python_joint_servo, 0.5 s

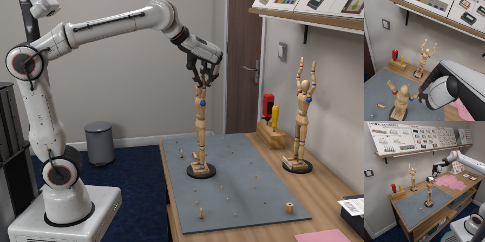R joints -19 -14 93 -9 70 -11, 508 240 399, -3 27 -96, 97 24 4, 1, tips 21 49 176, 23 80 178, 10 64 89, -15 61 79, -32 59 72. Torso joints 383. Camera 626 -925 697, -16 92 -35, 99 16 -3
arm.servo_j([-0.338, -0.238, 1.625, -0.153, 1.227, -0.193])
arm.gripper.move(0.001)
arm.move_thumb(0.021, 0.049, 0.176)
arm.move_index(0.023, 0.080, 0.178)
arm.move_middle(0.010, 0.064, 0.089)
arm.move_ring(-0.015, 0.061, 0.079)
arm.move_little(-0.032, 0.059, 0.072)
torso.move(0.383)

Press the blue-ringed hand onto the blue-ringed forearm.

arm.gripper.move(0.007)
arm.move_thumb(0.021, 0.046, 0.176)
arm.move_index(0.022, 0.087, 0.178)
arm.move_middle(0.009, 0.062, 0.102)
arm.move_ring(-0.014, 0.058, 0.090)
arm.move_little(-0.030, 0.057, 0.079)
